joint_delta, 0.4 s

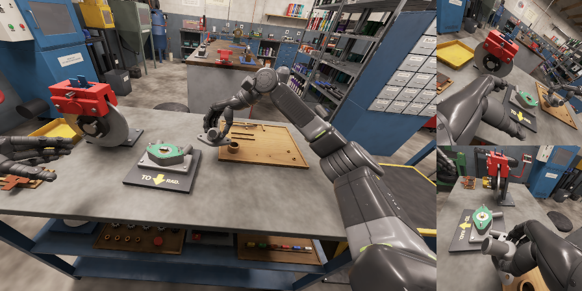R joints 91 52 -54 80 102 -79 1, 590 -248 131, -21 33 -92, 84 54 0, 44, tips 15 16 124, 21 75 126, 4 75 126, -12 68 122, -27 70 109. L joints 52 33 -5 114 76 -78 67, 533 135 184, -4 -93 -37, -100 1 9, 96, tips 15 12 123, 21 -106 124, 4 -106 125, -13 -107 122, -28 -104 102. Torso joints 150. Base. Head -26 28. Camera 187 -40 437, 68 -38 -62, -42 -90 9

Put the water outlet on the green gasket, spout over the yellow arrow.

R541399467517452528609485t502520496i500488497m501492497r500500500l500500500 L501500500501500500501500 B500500500
